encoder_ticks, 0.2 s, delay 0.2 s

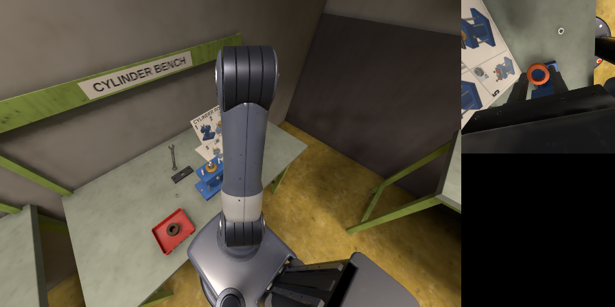R joints 40 28 103 0 49 -129, 348 -244 186, 0 0 -100, -100 2 0, 41. Torso joints 541. Base. Camera -4 101 780, 46 -42 -78, -68 -73 0
2505,2362,3225,2046,2601,579,41,541,0,0,2048

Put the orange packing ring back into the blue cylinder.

2393,2223,3264,2049,2705,689,36,541,0,0,2048
